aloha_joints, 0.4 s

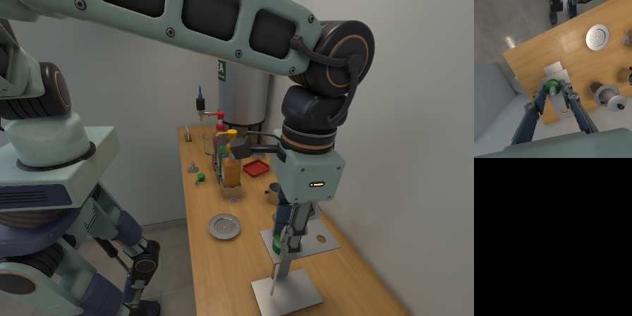R joints 72 60 74 91 -59 75 10, 504 -259 207, 1 0 -100, 0 100 0, 34. Torso joints 409. Base. Camera 380 -491 510, 13 85 -52, 99 -13 4
[1.258, 1.045, 1.287, 1.582, -1.031, 1.314, 0.178, 0.25, 0.409, 0.000, 0.000, 0.000]

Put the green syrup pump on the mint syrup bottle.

[1.259, 1.039, 1.291, 1.579, -1.025, 1.320, 0.175, 0.16, 0.409, 0.000, 0.000, 0.000]
